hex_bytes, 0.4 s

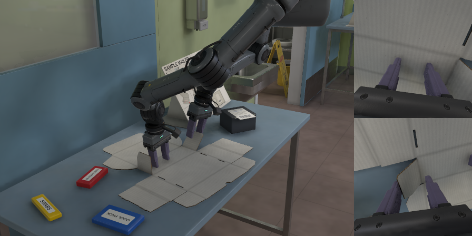R 56 661 1501, -23 97 0, -66 -15 -73, 49. L -75 705 1363, 9 99 11, -66 14 -73, 48. Base. Camera 1574, -1 37 93, 100 2 0

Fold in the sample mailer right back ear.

808A948457C98878057E78008008008008008007D2800800800
